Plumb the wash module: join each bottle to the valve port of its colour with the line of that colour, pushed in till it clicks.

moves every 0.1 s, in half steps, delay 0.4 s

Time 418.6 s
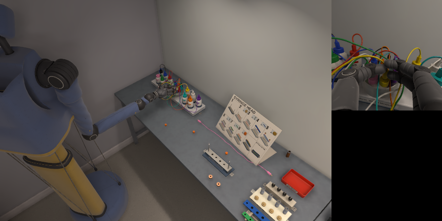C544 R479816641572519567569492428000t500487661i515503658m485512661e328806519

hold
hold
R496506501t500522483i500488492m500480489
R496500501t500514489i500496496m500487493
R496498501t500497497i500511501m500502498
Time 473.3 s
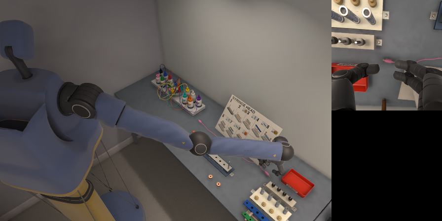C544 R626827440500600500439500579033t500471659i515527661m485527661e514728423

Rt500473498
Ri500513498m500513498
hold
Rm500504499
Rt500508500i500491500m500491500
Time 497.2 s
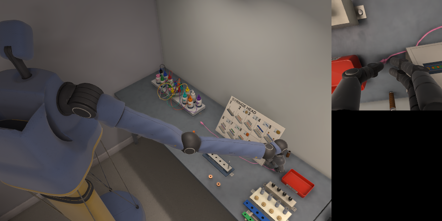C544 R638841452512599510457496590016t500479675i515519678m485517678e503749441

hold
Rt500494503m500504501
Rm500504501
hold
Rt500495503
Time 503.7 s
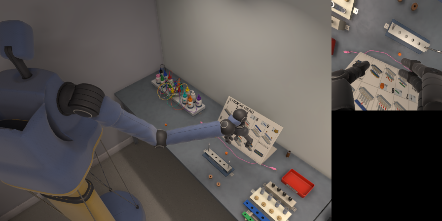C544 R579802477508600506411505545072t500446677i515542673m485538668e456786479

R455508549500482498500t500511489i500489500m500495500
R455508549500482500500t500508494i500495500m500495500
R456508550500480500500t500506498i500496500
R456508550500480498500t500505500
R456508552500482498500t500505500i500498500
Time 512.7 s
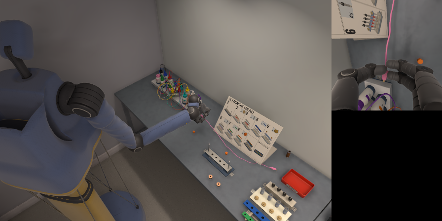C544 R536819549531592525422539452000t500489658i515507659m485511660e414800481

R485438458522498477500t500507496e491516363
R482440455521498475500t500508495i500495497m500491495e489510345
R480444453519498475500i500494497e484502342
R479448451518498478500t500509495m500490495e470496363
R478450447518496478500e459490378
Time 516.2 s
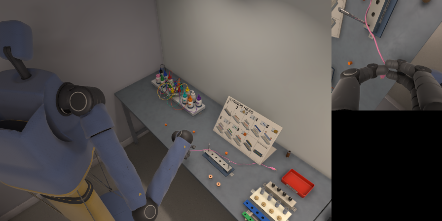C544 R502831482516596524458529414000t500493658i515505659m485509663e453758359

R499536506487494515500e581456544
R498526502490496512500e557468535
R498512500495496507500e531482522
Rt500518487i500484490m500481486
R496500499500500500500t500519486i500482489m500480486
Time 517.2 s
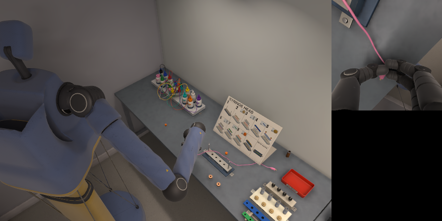C544 R502847484494600506462503407000t500493658i515505660m485508663e483745375

hold
hold
hold
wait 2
Rt500518486i500484489m500481486
R498500498t500506493i500497495m500493492e511488502
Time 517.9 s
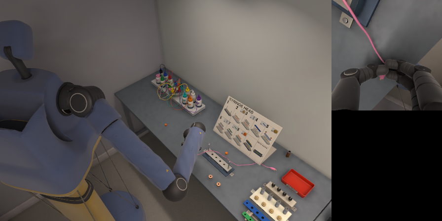C544 R502847484494600506462503407000t500493658i515505660m485508663e483745375

Rt500487499i500514499m500511496e516480501
Rt500478503i500523501m500516498
R498498500500500500500t500477505i500524503m500518500
Rt500488502i500513501m500512500
Rt500497500i500504500m500505500
Rt500501499
Rt500501499
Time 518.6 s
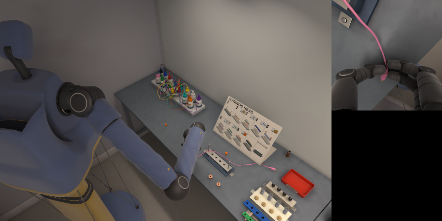C544 R502848484494600506462503407020t500477659i515520659m485520660e485742375

hold
hold
Re510486500
Re520474500
Re523472501
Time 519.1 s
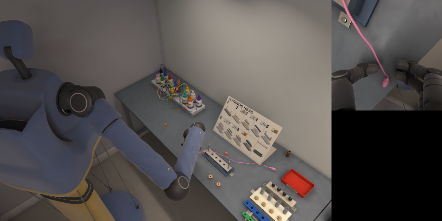C544 R502848484494600506462503407035t500471659i515528660m485528660e485742375

R498496498e518474500
Re519474502
R500490500e523468501
R500476500500502500500e535450503
R506456501500508500500e546426506
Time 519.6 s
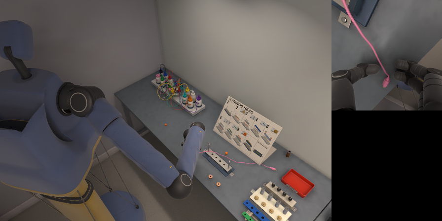C544 R502848484494600506462503407035t500471658i515528660m485528660e490736376

R520436506498518500500e554412513
R527426511498528500500e542430513
R534430513498534502500e527456513
R537438512497536503500e532448518
R540444516496536501500e534448523
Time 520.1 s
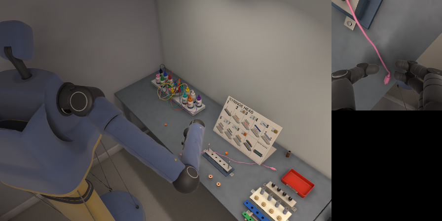C544 R504841484494600506458503409035t500471658i515528660m485528660e500720377

R540448516496536501500e523468520
R538452514496538501500
R538456514498538500500e514484517
R538458514498536500500e523460522
R538462514496536499500e525456523
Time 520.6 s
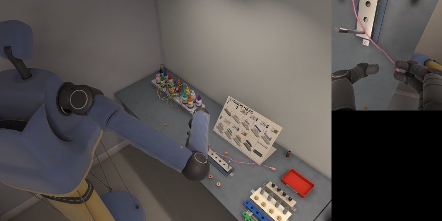C544 R514824488495600505431500427035t500471658i515528660m485528660e508707381

R538462514496538499500e517478521
R538464514498538500500e510494518
R538464514498536500500e512488518
R537466512498536500500
R537468512496536501500
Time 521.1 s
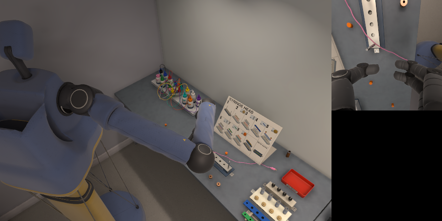C544 R525814492496600504410498456035t500471658i515528660m485528660e513700386

R538468514498536500500e516480525
R540468516498538498500e520460524
R537470512498538498500e520458528
R537470512498536498500
R537470512498536500500
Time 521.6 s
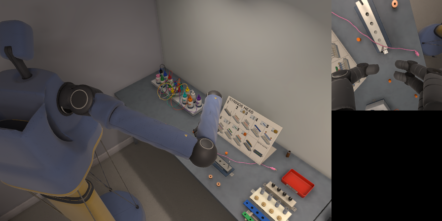C544 R536805497496600504401496489035t500471658i515528660m485528660e516697391

R538472514498538500500
R538474514498536498500
R537474512498536498500
R537472512498538500500
R536474515498538500500
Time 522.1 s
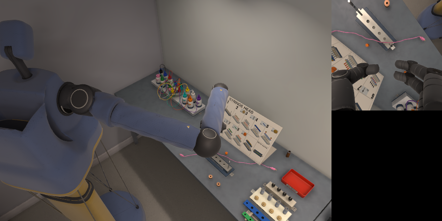C544 R548798501497600503403496525035t500471658i515528660m485528660e520690398

R536476515498536498500
R537476512500536498500
R537476512500538498500
R537476512498536498500
R538476514498536500500
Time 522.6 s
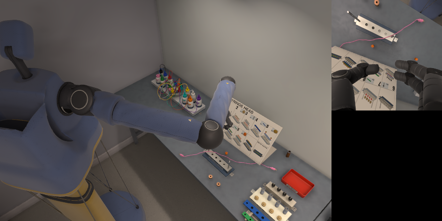C544 R560791505498600502420497560035t500471658i515528660m485528660e523685405

R538478514500538500500
R537480512500538498500
R535480513498536498500
R535478513498536498500
R538478514500536498500
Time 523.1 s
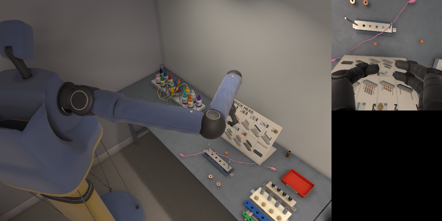C544 R571786510498600502446498584035t500471658i515528660m485528660e526678413

R537480512500538498500
R535482513500538500500
R535482513500536500500
R537482512500536498500e504444558
R537484512500536498500e504442565
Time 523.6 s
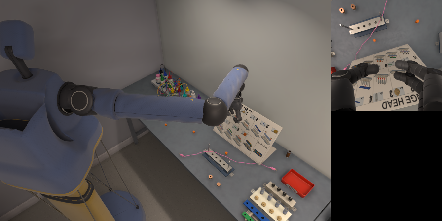C544 R581782513499600501475499597035t500471658i515528660m485528660e528668423

R537482512500538498500
R535486511500538498500
R535486513500536498500
R535488513500536500500
R535488513500538500500e498476574
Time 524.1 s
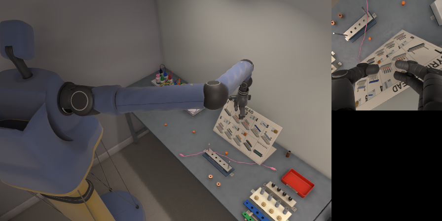C544 R592779518499600500510500600035t500471658i515528660m485528660e529656436

R537488512500538498500e496480577
R537490512500536498500e494486577
R535494511500536498500e493492581
R537494510500536498500e492500577
R531494510500530498500e492508569
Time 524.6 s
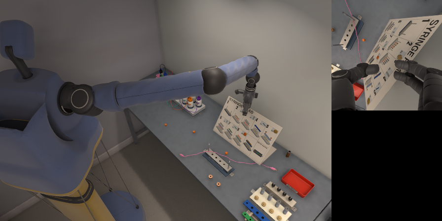C544 R605777522499600500547501588035t500471658i515528660m485528660e529649451

R513496503502516498500e496510540
hold
hold
hold
R496494499500500500500
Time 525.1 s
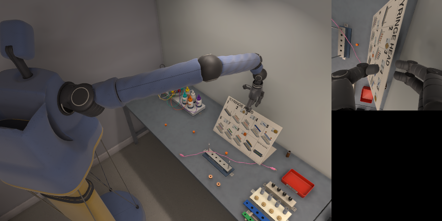C544 R613777525499600499569501572034t500471658i515528660m485528660e527646465

hold
R504498501500508500500
R515504503500518500500e493516555
R515508503500518500500e493516553
R509506502500512498500e495518542
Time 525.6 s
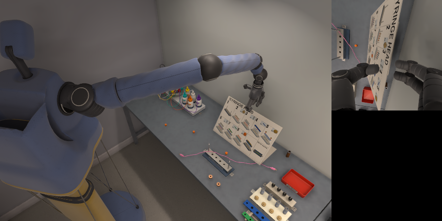C544 R613777525500600500570500572034t500471658i515528660m485528660e527646464

R502504498
hold
hold
hold
hold
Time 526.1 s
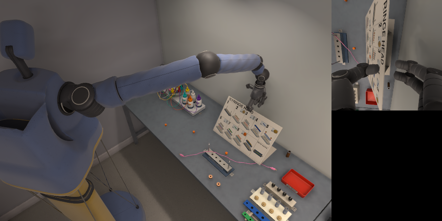C544 R617779527500600499578501563034t500471658i515528660m485528660e526647471

R495500497t500502500i500498500m500498500
R492508493t500503499i500497499m500497499e498518521
R492516490t500502500i500498500m500498500e498514519
R490518490t500504499i500497499m500497499e499516515
R488520490t500499500i500500501m500500501e501522512
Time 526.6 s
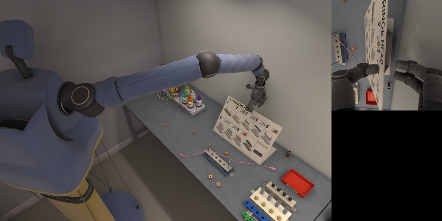C544 R617779527500600499577500563034t500471658i515528660m485528660e526647471

R490522490t500499501e499522516
R490522490e498518521
R488518492e499516515
R490512492e499518516
R492506493e499520516
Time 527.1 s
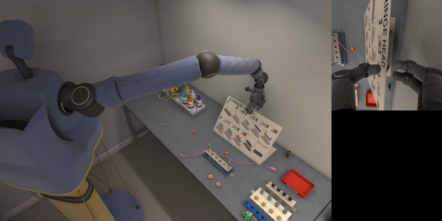C544 R615786525500600499578501563029t500473658i515525660m485525660e527648471

Re499520516
R495496497
hold
hold
Rt500505500i500495500m500495500
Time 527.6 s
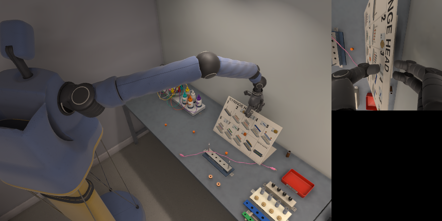C544 R614790524500600499577501563030t500473659i515526660m485526660e527648470

hold
Rt500505500i500495500m500495500
Rt500503500i500495500m500495500
Rt500503500i500495500m500495500
Rt500503500i500495500m500495500
Rt500503500i500495500m500495500
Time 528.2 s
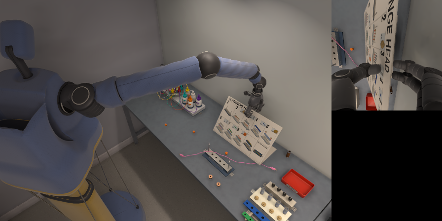C544 R614790524500600499577500563022t500477659i515522660m485522660e527648470

Rt500504500i500495500m500495500
Rt500504500i500495500m500495500
Rt500504500i500494500m500494500
Rt500500499i500498499m500499499
Rt500504497i500497497m500497497
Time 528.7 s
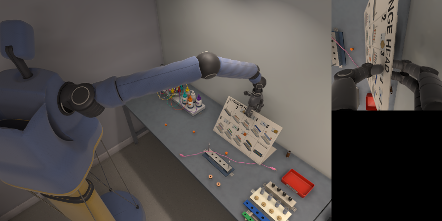C544 R614790524500600499577500563010t500482659i515514660m485514660e527648470

Rt500508495i500494496m500494496
Rt500511493i500492495m500491495
Rt500510494
Rt500511494i500491495
hold
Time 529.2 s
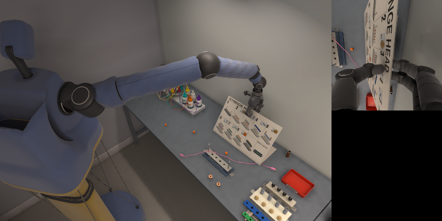C544 R614791524500600499577501563005t500484659i515511660m485511660e527648471

hold
hold
hold
hold
hold
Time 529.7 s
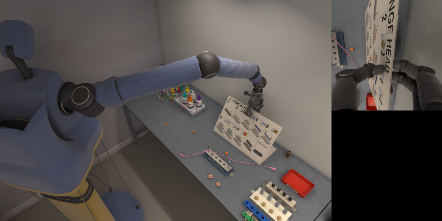C544 R614790523499600499577501563004t500485658i515511660m485511660e527648471

hold
hold
hold
hold
hold
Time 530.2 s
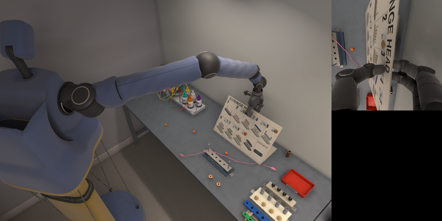C544 R614790524499600499578501563004t500485658i515511660m485511660e526648471

hold
hold
R493496497
R491496498502496498500
R487496499502494498500
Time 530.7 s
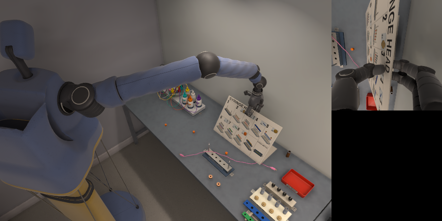C544 R614790524499600499578501563003t500485658i515511660m485511660e526648471

R486496501502494500500
R484496501502492500500
R482496502502490498500
R480496502502490498500
R478496501502488500500
R476496501502486500500
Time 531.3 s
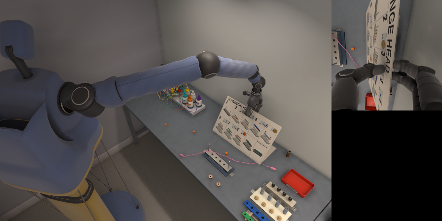C544 R612790524499600499574501567004t500485658i515511660m485511660e527647470

R474498502502486498500
R474498504502484498500
R474496504500484500500
R472496504500484500500
R470496504502482500500
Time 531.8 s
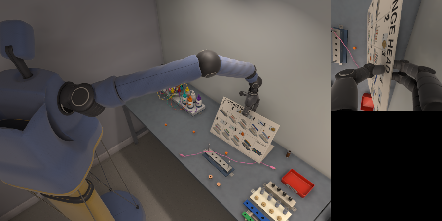C544 R606790525500600499566501575004t500485658i515512660m485511660e527644467

R472496502502482498500
R472496502502482498500
R472496504502482500500
R470496504502482500500
R470496504502482500500
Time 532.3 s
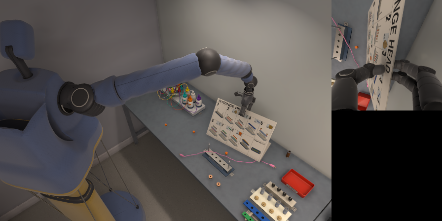C544 R600790526500600499555501583004t500485658i515512660m485511660e526640466

R470498504502482500500
R472496504502482500500t500509495i500489494
R472496502502482500500
R472496502502484500500
R472496504502484498500
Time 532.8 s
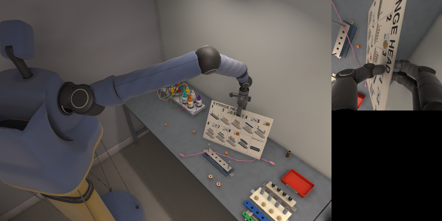C544 R593790528500600499540501592004t500485658i515512661m485510660e526637464

R474498504502484498500
R476496503502484500500
R478496503502486500500
R480496502502486500500
R480496500502488500500
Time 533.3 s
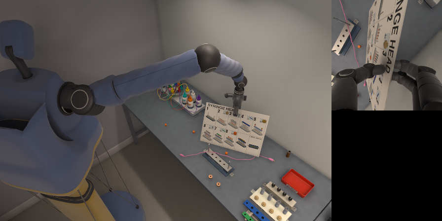C544 R587790529500600499528501596004t500485658i515512661m485510660e525634464

R482496502502490500500
R484498501502490500500
R486498501502490500500
R488496501502492500500t500509496i500488493
R490496500
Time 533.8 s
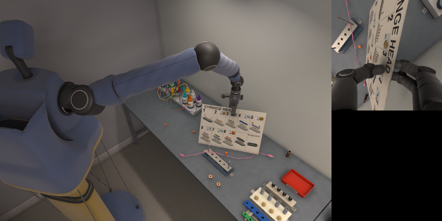C544 R582790530500600499518501598004t500485658i515512661m485510660e525632464

R493496497502496500500
R495496497
hold
hold
hold
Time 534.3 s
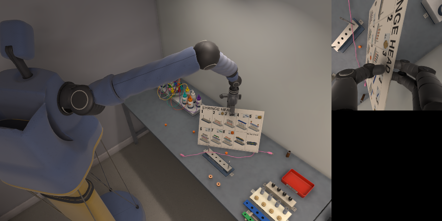C544 R580790531500600499513501599004t500485658i515512661m485510660e524631464

hold
hold
hold
hold
hold
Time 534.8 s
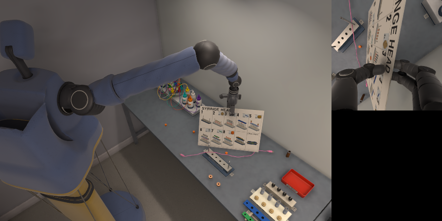C544 R580790531500600499513501599004t500485658i515512660m485510660e524631464

hold
hold
hold
hold
hold
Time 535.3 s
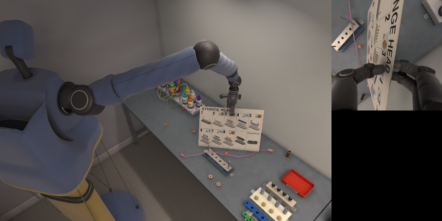C544 R580790531500600499513501599003t500485658i515511660m485510660e524631464

hold
hold
hold
hold
hold
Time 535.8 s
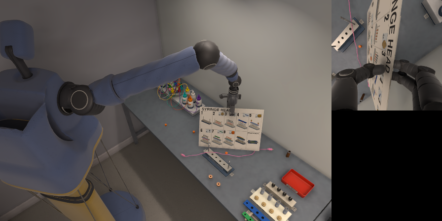C544 R580790531500600498513501599003t500485658i515511660m485510660e524631464

hold
hold
hold
hold
hold
